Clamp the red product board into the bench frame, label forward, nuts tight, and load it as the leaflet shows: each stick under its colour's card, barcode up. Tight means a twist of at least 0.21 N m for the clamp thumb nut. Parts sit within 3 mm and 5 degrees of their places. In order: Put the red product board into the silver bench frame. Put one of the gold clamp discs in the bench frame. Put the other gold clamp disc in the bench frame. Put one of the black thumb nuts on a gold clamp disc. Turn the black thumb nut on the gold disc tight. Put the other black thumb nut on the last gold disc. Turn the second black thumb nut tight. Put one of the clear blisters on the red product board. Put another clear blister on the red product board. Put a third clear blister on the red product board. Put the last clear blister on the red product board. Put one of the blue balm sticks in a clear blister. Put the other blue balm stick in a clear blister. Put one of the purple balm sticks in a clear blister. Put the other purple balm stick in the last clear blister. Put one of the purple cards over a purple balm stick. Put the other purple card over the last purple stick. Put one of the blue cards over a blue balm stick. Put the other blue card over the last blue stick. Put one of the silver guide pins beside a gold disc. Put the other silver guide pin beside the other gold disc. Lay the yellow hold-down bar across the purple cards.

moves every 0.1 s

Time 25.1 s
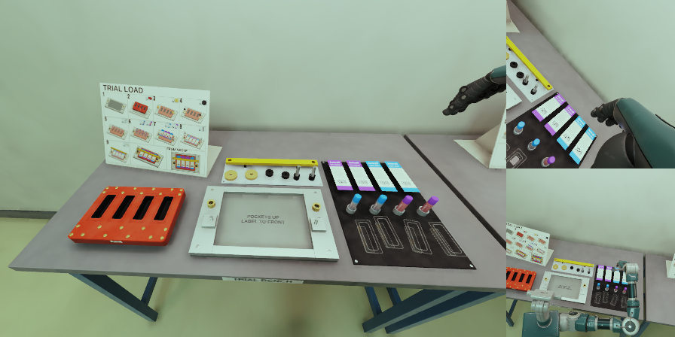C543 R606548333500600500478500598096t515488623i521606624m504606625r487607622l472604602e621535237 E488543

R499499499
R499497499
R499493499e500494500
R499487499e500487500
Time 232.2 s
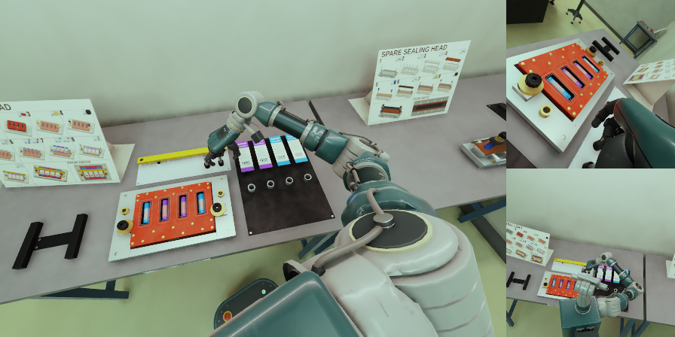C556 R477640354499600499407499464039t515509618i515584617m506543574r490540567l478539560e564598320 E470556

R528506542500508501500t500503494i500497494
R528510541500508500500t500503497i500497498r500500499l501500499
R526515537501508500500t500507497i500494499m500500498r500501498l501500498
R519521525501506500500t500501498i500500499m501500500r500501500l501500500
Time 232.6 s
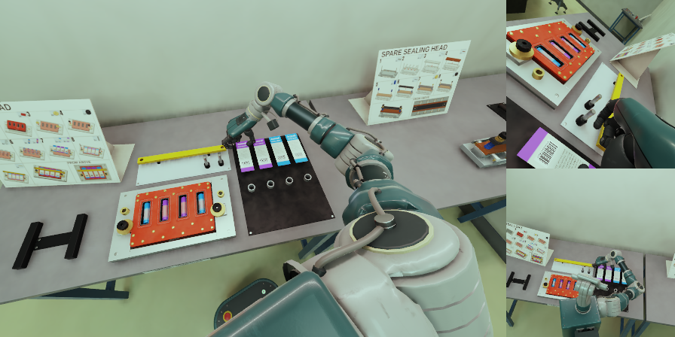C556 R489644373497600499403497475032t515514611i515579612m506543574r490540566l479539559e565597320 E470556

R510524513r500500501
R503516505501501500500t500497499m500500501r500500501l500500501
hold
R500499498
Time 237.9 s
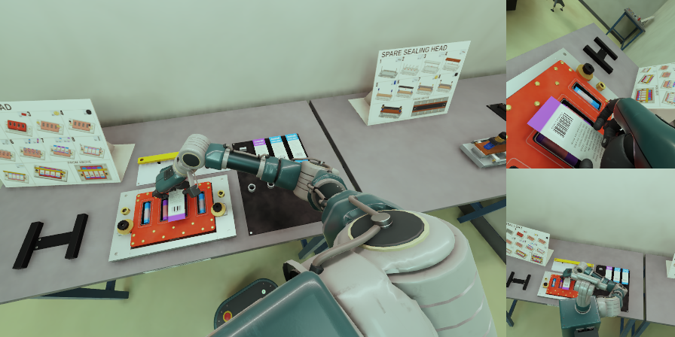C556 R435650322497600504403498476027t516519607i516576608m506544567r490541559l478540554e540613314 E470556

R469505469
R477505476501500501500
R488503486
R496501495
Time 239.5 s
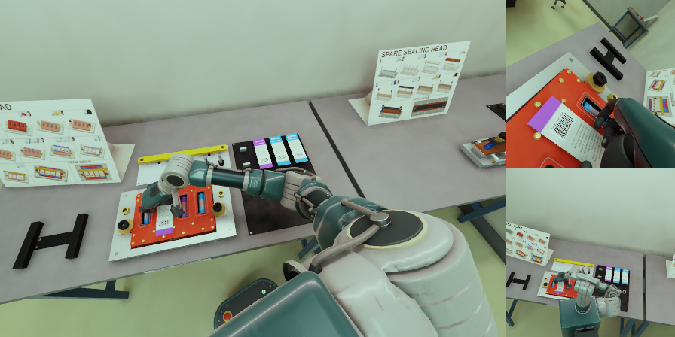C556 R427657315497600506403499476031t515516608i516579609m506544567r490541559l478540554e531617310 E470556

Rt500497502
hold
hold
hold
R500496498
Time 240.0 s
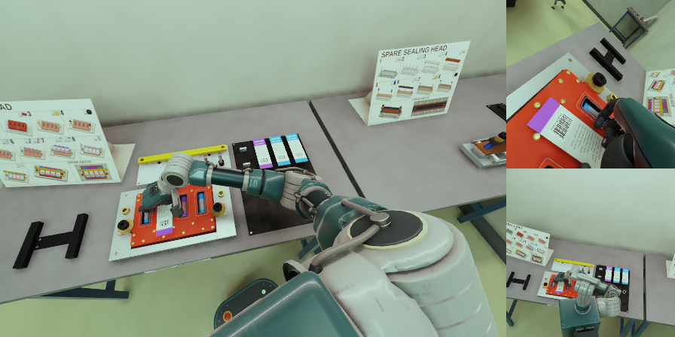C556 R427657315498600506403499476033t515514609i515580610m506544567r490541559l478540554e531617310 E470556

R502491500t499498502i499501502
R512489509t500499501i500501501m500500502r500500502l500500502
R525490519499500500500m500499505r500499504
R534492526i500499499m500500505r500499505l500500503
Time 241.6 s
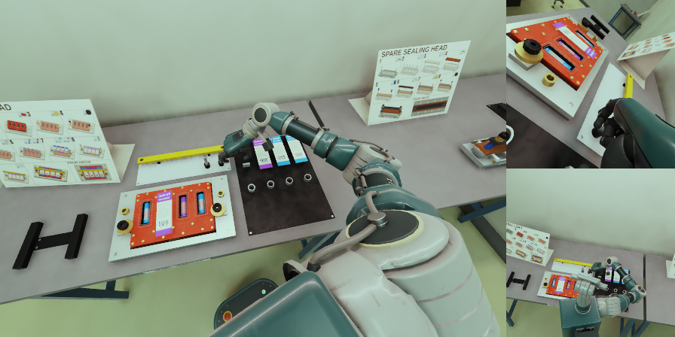C556 R486651362497600501403498478034t515513610i515580611m506544574r490540566l478539560e570600316 E470556

R540500531
R540500531
R538500529
R532500524499500499500e499491507
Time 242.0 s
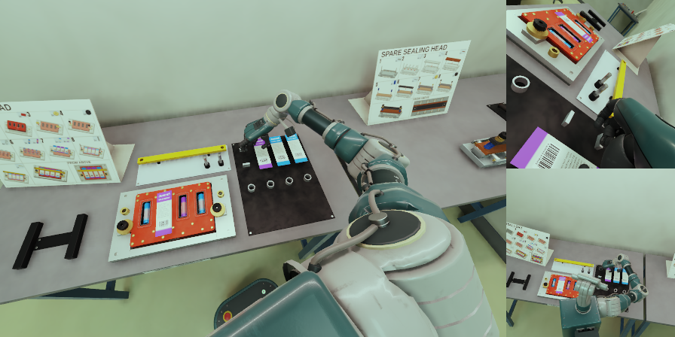C556 R503652376497600500402497478034t515513610i515580611m506544574r490540566l478539560e572597317 E470556

R525499518
R514499510
R504499502
hold
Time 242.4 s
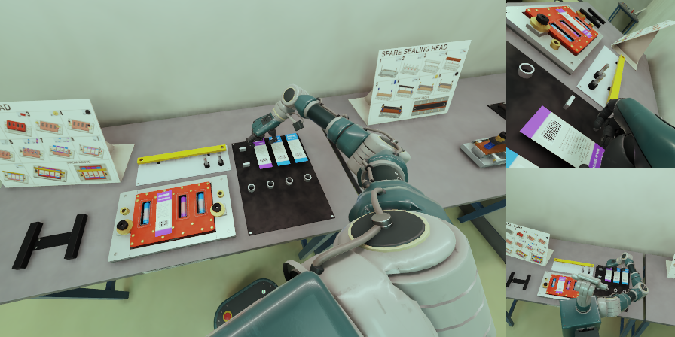C556 R508651380497600499402497478034t515513610i515580611m506544574r490540566l478539560e571594318 E470556

hold
R499507498
R499514497
R499516496500499500500
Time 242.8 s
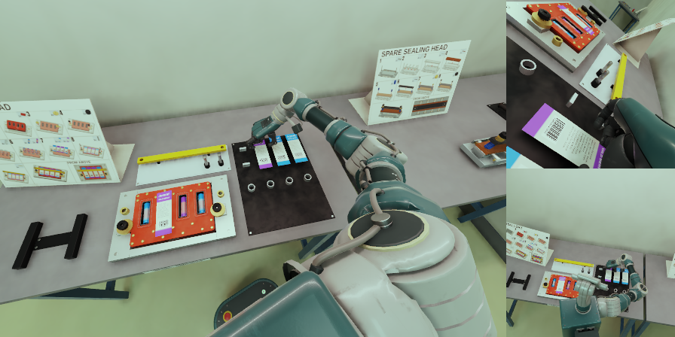C556 R508655380498600499402497478034t515513610i515580611m506544574r490540566l478539560e571595318 E470556

R499514497
R499512497
R500509498
R500505498
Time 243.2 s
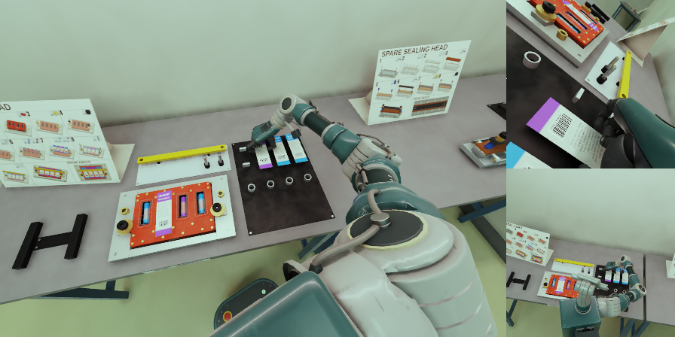C556 R508660379497600499403497477034t515513610i515580611m506544574r490540566l478539560e569598318 E470556

hold
hold
Rt501503497i501498497
Rt501508496i501492496
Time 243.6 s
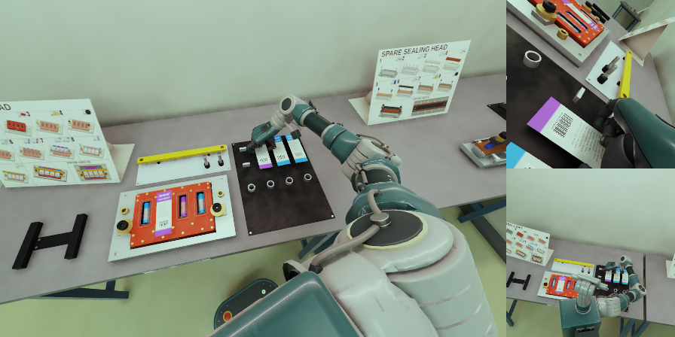C556 R508661379497600499403497477032t516515609i516579609m506544574r490540566l478539560e569598318 E470556

Rt501507499i500499500
Rt500502500i500498499m500500499r500500498l501500498
Rm500500497r500500497
Rl501500497
Rt500501499i500497499m500500497r500500497
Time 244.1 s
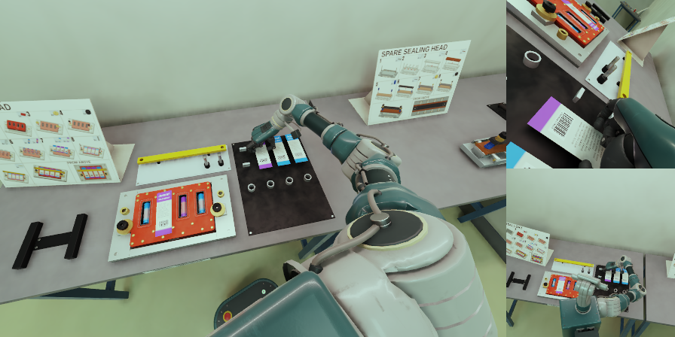C556 R508660379497600499403497477028t516517608i516577608m506544571r490540564l479539557e569598318 E470556

Rm500500497r500500497l500500498
Rt501504498i501496499m500500497r500500497l500500498
Rm500500497r500501498l500501498
R500498499r500501498l500501498
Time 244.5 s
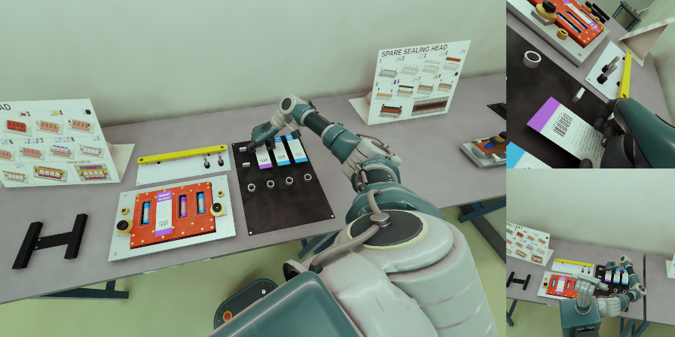C556 R508660379498600499403497477027t516519606i516576608m506544567r490540561l479540555e569598318 E470556

R500497499
R500495499r500501499
R499495498r500501499
R499496498
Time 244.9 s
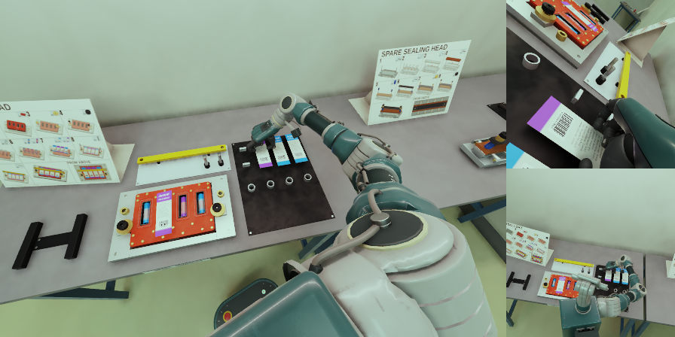C556 R508659379497600499403497477026t517519606i517576608m506544567r490541559l478541554e569597318 E470556

hold
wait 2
R500498498
R500496498
R500494499
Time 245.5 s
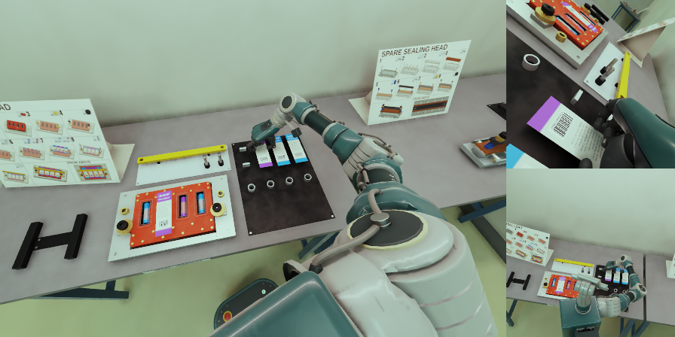C556 R508658379497600499403497477026t517519606i517576608m506544567r490541559l478541554e569597318 E470556

R499492498
R493485493
R486480486
R475481476501500500500
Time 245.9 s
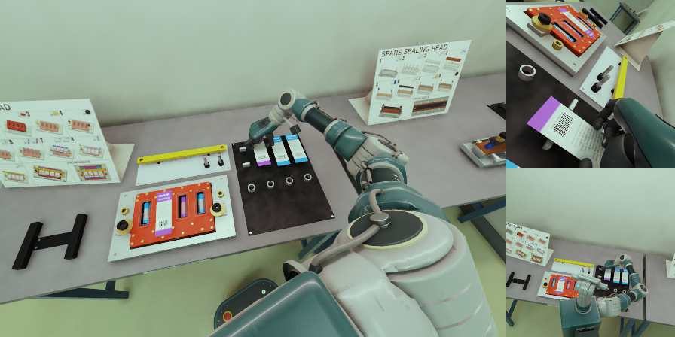C556 R505653377498600499403497477026t517519606i517576608m506544567r490541559l478541554e572596317 E470556

R466486468
R461490464501500501500
R460494463e499504498
R460495463
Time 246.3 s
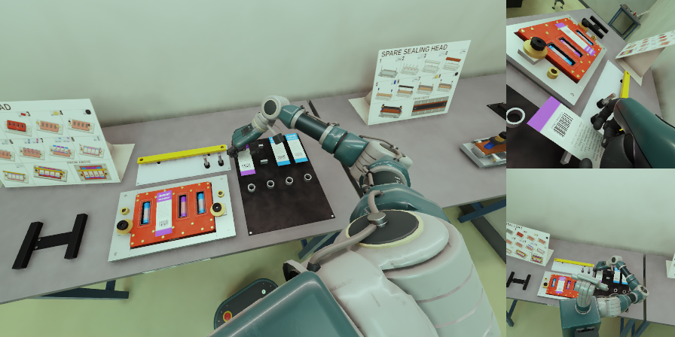C556 R489648362497600501403498477026t517519606i517576608m506544567r490541559l478541554e573597316 E470556

R461496464501500500500
R461497463
R460497463501500501500
R460498463
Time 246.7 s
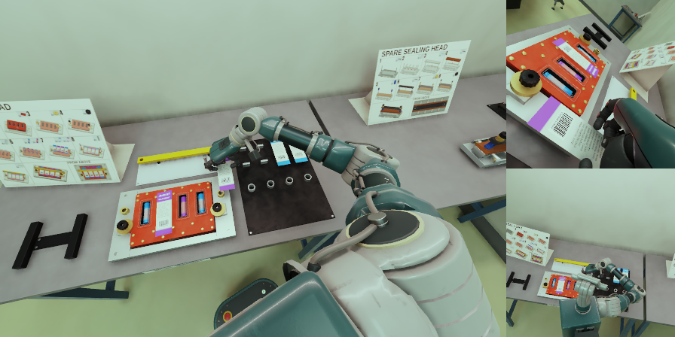C556 R472647347497600502403498477026t517519606i517576608m506544567r490541559l478541554e568601316 E470556

R460499463501499500500
R460500463501499500500
R461501463501500501500
R461502463501500501500
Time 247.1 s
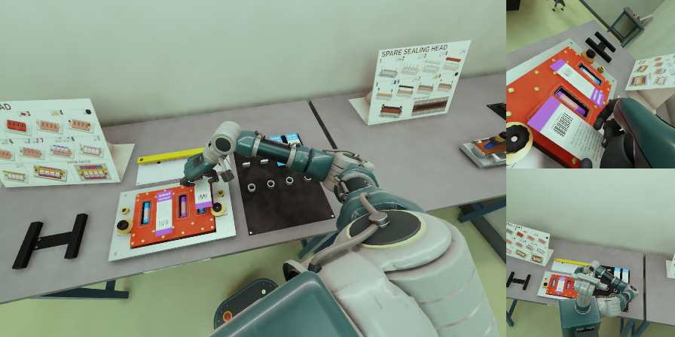C556 R455647331497600503403498477026t517519606i517576608m506544567r490541559l478541554e557607316 E470556

R462504464
R469508470501500500500
R478511478
R489508488
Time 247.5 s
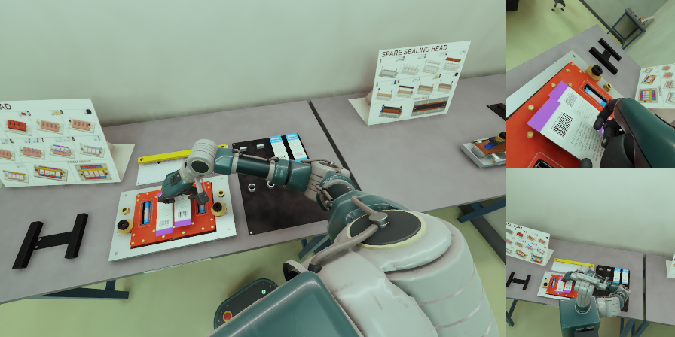C556 R442651319497600504403498477026t517519607i517576608m506544567r490541559l478541554e546613313 E470556

hold
hold
hold
R500507498
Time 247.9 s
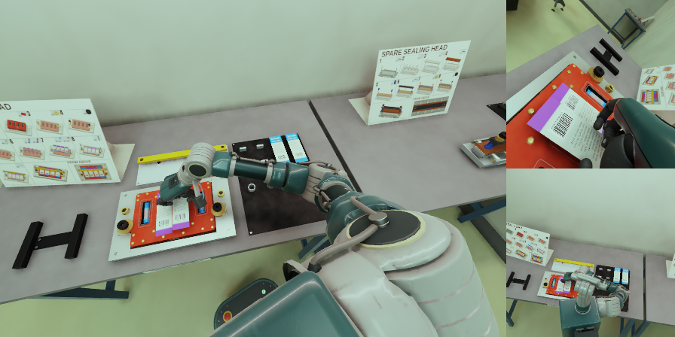C556 R441652318497600504403498477026t517519607i517576608m506544567r490541559l478541554e545614313 E470556

R500514497501499499500
R500514497
R500509499t500502500
Rt500501500i500499500
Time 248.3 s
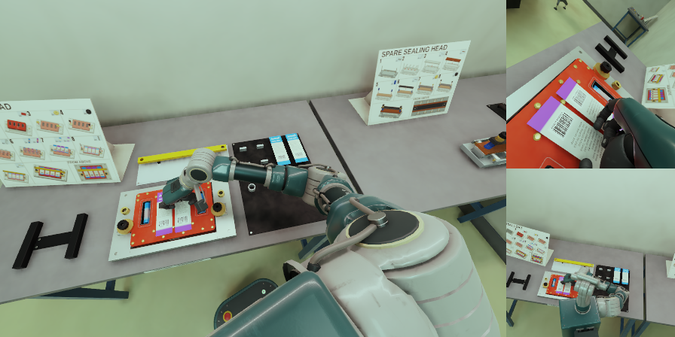C556 R441657318498600505403499476026t517519607i517576608m506544567r490541559l478541554e546615312 E470556

R500501499t500499500i500501500
Rt499499500i500502500
Rt499498500i500503500
Rt499496502i499503502m500500501r500500501l500500501
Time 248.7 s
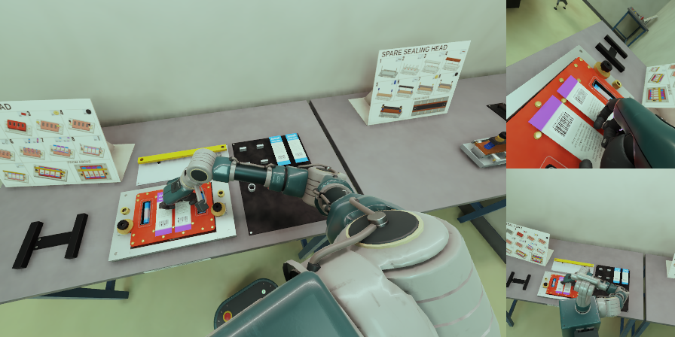C556 R441657318498600505403499476028t516517607i517578608m506544567r490541559l478541554e546615312 E470556

Rm500500504r500500502l500499502
Rr500500503l501499503
Rm500500503
Rt500499501r500500502
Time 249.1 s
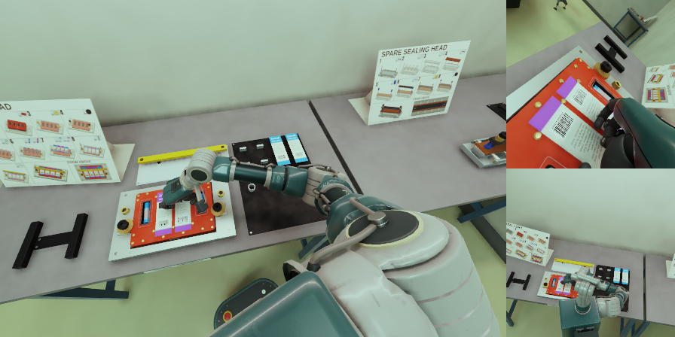C556 R441657318497600505403499476032t515515608i516579609m506544571r490541562l479540557e545615312 E470556

Ri499502501r500499501l500500501
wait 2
R500496499
R502492500t500497502i499502502
R512489509t500498501i500501501m500500501r500500501
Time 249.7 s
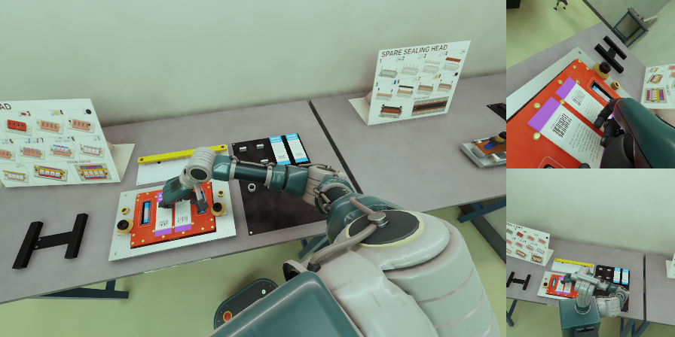C556 R442655318498600505403499476034t515514609i515581611m506544571r490540563l479540557e546614312 E470556

R525489519t500499500m500500502r500500502l500500501
R535492526499500500500i500499500m500500502l500500502
R540495529m500500502r500500502
R541498531499501500500
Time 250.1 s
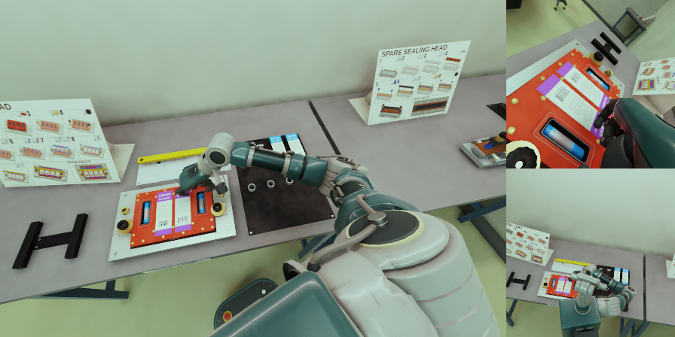C556 R456652329497600504403499476035t515513610i515581611m506544573r490540565l478539559e558608314 E470556

R540499531499501500500
R540499530
R541499531499500500500
R541499531
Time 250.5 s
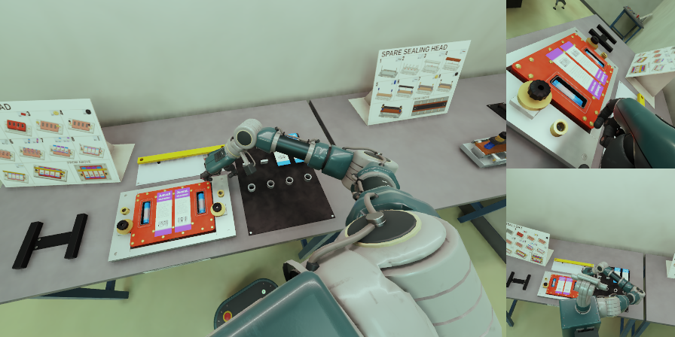C556 R474651343497600503403498477035t515513610i515581611m506544574r490540566l478539559e570602314 E470556

R541500531499501499500
R541500530
R541500530
R541500531499500500500
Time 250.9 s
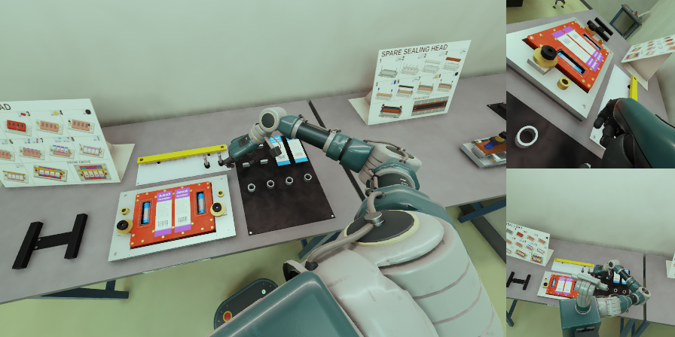C556 R492651357497600502403498478035t515513610i515581611m506544574r490540566l478539559e578596313 E470556

R541500531
R541499531
R540499530
R541499530499501499500
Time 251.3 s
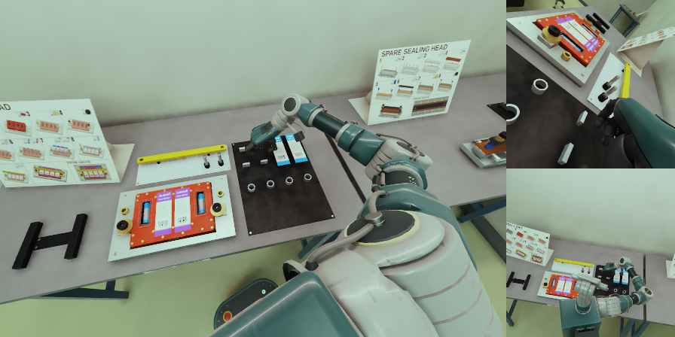C556 R510651371497600501403497477035t515513609i515581611m506544574r490540566l478539559e580593314 E470556

R540500529
R534500525
R525499519
R513499509
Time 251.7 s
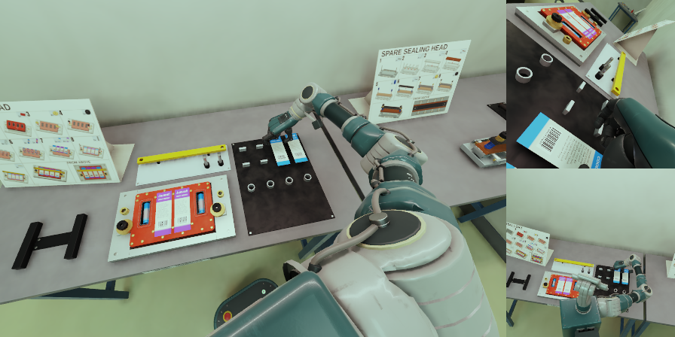C556 R525651383497600499402497478035t515513609i515581611m506544574r490540566l478539559e577591316 E470556

hold
R500499498
hold
R500499499500500500500
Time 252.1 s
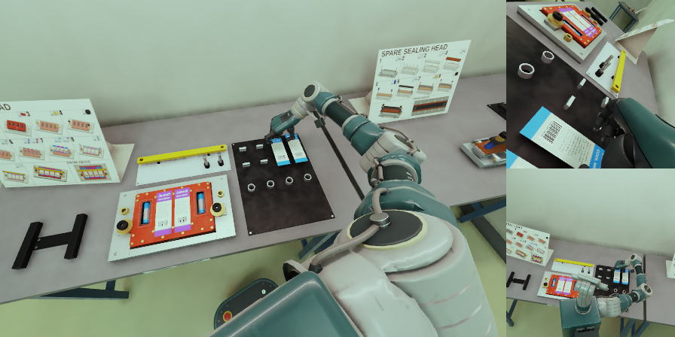C556 R526651383497600500402497478035t515513609i515581611m506544574r490540566l478539559e577591317 E470556

hold
R499503498
R499510497e496501502
R500515497
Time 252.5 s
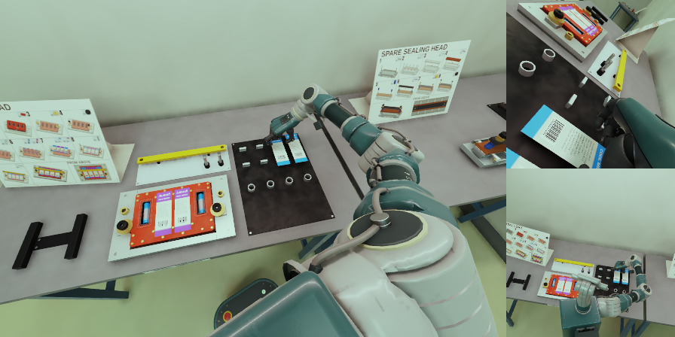C556 R526655383497600499402497478035t515513609i515581611m506544574r490540566l478539559e576592317 E470556

R500515498
R500513498
R499510498500499500500
R499507498
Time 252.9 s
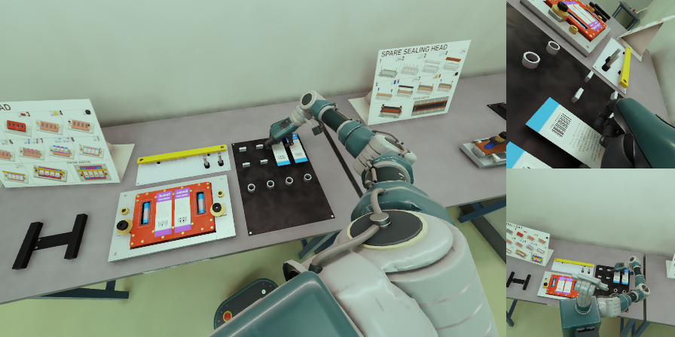C556 R525660383497600499403497477035t515513609i515581611m506544574r490540566l478539559e574594317 E470556

hold
hold
R500499498t501503497i501498496
Rt501509497i501492496
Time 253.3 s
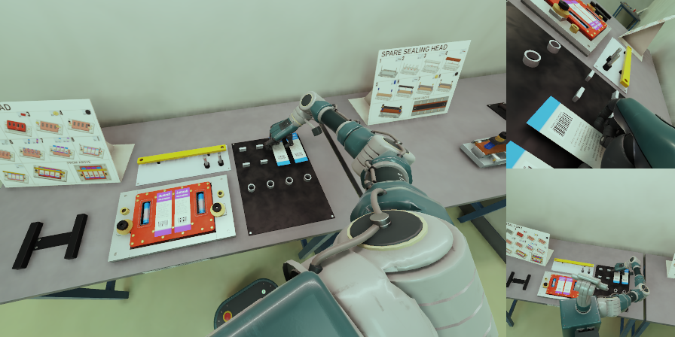C556 R526661383497600499403497477032t516515608i516579609m506544574r490540566l478539559e573594317 E470556

Rt501507499i500499500
Rt500503499i500498500m500500499r500500499l501500499
Rm500500497r500500497l501500497
Rt500501499i501496497
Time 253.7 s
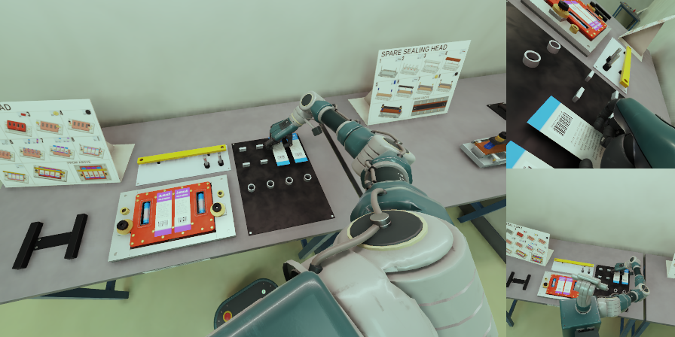C556 R526660383497600499403497477027t516518607i516577608m506544572r490540564l479540557e573594317 E470556

Rm500500497r500500497
Rt500503500i500496499m500500497r500500497l500500498
Ri500497500m500500497l500500498
Rm500500497r500501498
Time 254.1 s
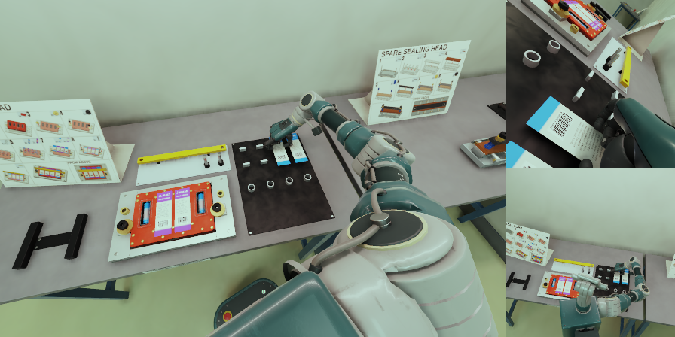C556 R526660383497600499403497477027t516518607i516576608m506544568r490540561l479540555e573594317 E470556

R500499498l500501499
R500497498
R500495499
R499494499
